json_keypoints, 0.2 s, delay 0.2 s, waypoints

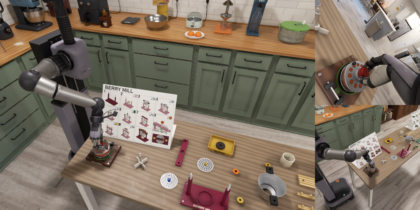R 451 -324 96, 0 0 -100, 34 -94 0, 23, tips 13 22 104, 20 58 105, 5 58 105, -8 36 46. Base. Camera 1029 -808 921, -35 68 -64, 89 45 -1
{"arm": {"points": [450.5, -324.4, 216.4, 443.1, -304.2, 96.4, 458.0, -344.7, 96.5], "thumb": [12.8, 22.0, 104.3], "index": [20.4, 57.7, 105.1], "middle": [4.6, 57.8, 104.7], "ring": [-8.4, 36.4, 46.3]}, "base": [0.0, 0.0, 0.000]}

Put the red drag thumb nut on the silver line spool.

{"arm": {"points": [452.6, -325.4, 215.3, 461.5, -313.7, 95.4, 444.2, -336.8, 95.3], "thumb": [15.0, 44.4, 96.4], "index": [18.9, 48.0, 102.7], "middle": [4.4, 47.1, 100.9], "ring": [-8.3, 36.0, 46.7]}, "base": [0.0, -0.2, 0.000]}
